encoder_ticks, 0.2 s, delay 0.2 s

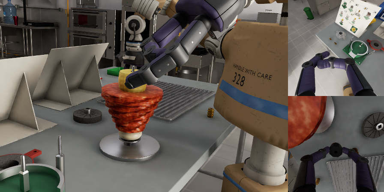R joints 139 49 -128 119 -76 26 -144, 341 -351 993, 0 0 -100, 45 -89 0, 28, tips 0 -23 145, 0 22 146. L joints 133 43 -100 90 -72 -3 -137, 575 316 1203, 75 -6 -66, -7 -100 0, 0, tips 0 -29 105, 0 -25 146. Torso joints 469. Base. Camera 679 622 1267, -35 -89 -27, -93 35 6
3632,2608,593,3397,1178,2339,405,28,0,-23,145,0,22,146,3558,2540,916,3068,1223,2009,494,0,0,-29,105,0,-25,146,469,0,0,2048

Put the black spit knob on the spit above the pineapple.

3789,2458,551,3278,1168,2548,329,14,0,4,132,0,-17,125,3558,2539,916,3067,1223,2010,493,0,0,-29,104,0,-25,146,468,0,0,2048
